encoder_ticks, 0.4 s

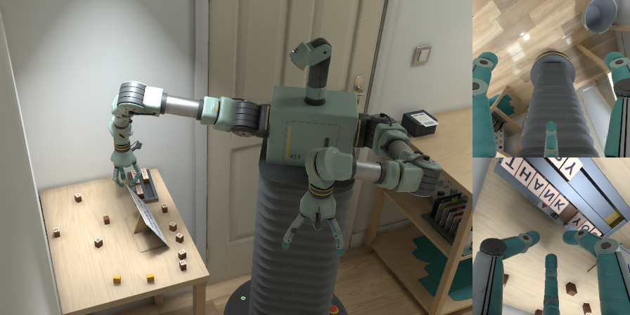R joints 140 70 95 94 59 44 -21, -42 -679 64, -1 0 -100, 81 59 -1, 35, tips 0 -26 147, 23 13 147, -20 12 146. L joints 103 14 -81 88 -123 129 -30, 487 20 358, 0 0 -100, 50 -87 0, 142, tips 0 82 147, 71 -41 147, -71 -41 147. Torso joints 417. Base. Camera 1628 -70 1361, -82 -9 -56, -13 99 4
3641,2843,3126,3117,2718,2546,1810,35,0,-26,147,23,13,147,-20,12,146,3222,2212,1131,3050,643,3513,1707,142,0,82,147,71,-41,147,-71,-41,147,417,0,0,2048

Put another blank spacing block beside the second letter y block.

3720,2820,3182,3072,2555,2457,1438,34,0,-26,146,23,13,146,-20,12,147,3222,2212,1131,3051,643,3513,1708,142,0,82,147,71,-41,147,-71,-41,147,417,0,0,2048
